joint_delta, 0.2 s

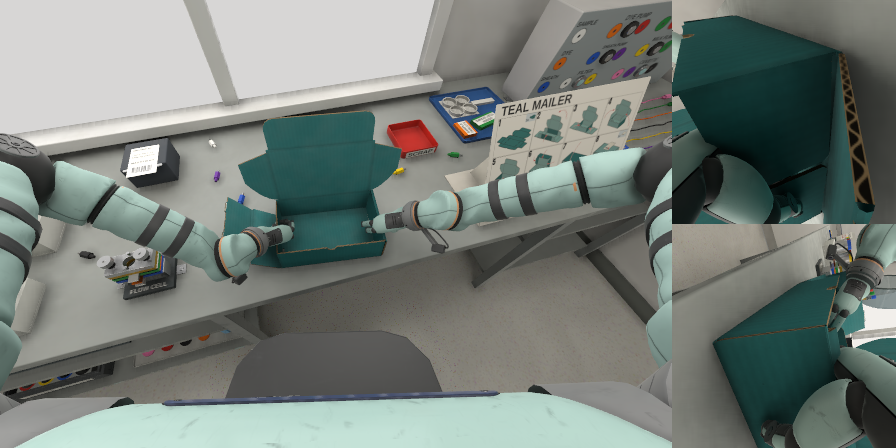R joints 76 56 -111 105 -40 -5 78, 436 -114 27, 48 12 -87, -14 99 6, 8, tips 12 31 102, 17 51 104, 4 52 104. L joints 79 48 -124 115 -9 -63 76, 442 132 32, 77 18 -61, -18 98 6, 0, tips 9 -33 103, 17 -42 105, 4 -43 104. Torso joints 321. Base. Head -1 55. Camera 86 -1 597, 53 -2 -84, -3 -100 0

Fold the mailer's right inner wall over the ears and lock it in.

R462500532487474510485492t501507498i500495498m500498499 L492498497492486504503500t511463476i498524484m500511494 T499 B500500500
